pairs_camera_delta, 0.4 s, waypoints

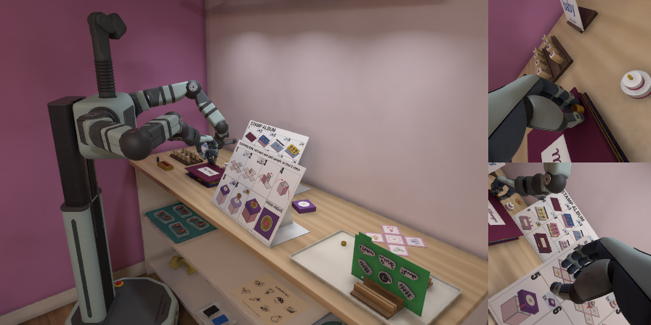R -147 -33 1424, 20 80 57, 59 -57 58, 25, tips 13 21 104, 18 58 105, 3 58 105, -10 58 102. L -165 -1 1890, 0 94 34, 67 25 -70, 9, tips 12 -32 105, 17 -56 107, 3 -52 106, -8 -34 56. Base. Camera 690, 0 -94 -34

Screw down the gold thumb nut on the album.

R: position x=+0 y=+0 z=+0 grip=+1 thumb thumb_x=+0 thumb_y=+1 thumb_z=+0 index index_x=+0 index_y=+1 index_z=+0 middle middle_x=+0 middle_y=+0 middle_z=+0 ring ring_x=+0 ring_y=-1 ring_z=+0 | L: position x=-3 y=+1 z=+0 rotation rx=-0.1 ry=+40.5 rz=+14.7 grip=-9 thumb thumb_x=+0 thumb_y=-16 thumb_z=-6 index index_x=+0 index_y=+6 index_z=-1 middle middle_x=+0 middle_y=+6 middle_z=-3 ring ring_x=+0 ring_y=+0 ring_z=+0 | base forward=+0 left=+0 turn_left=+0.0
